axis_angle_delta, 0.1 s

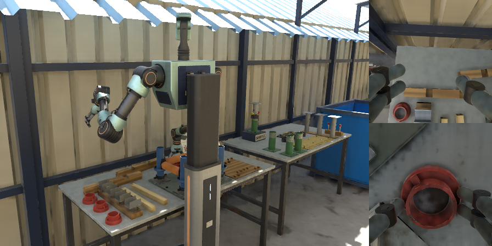R 461 -291 30, 0 0 -100, 57 82 0, 64, tips 0 -41 145, 12 40 147, -12 40 147. L 502 320 417, 52 0 -85, 0 -100 0, 62, tips 0 40 145, 12 -39 146, -12 -39 146. Base. Camera -1225 1104 827, 74 -64 -22, -66 -76 1

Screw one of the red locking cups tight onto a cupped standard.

right position: 0.0 0.0 0.0; rotation: -0.20 -0.94 0.27 0.1; gripper: 5.5; thumb: 0.0 0.5 0.0; index: 0.0 -0.5 0.0; middle: 0.0 -0.5 0.0
left position: 0.0 0.0 0.0; gripper: 6.2; thumb: 0.0 0.0 0.0; index: 0.0 0.0 0.0; middle: 0.0 0.0 0.0
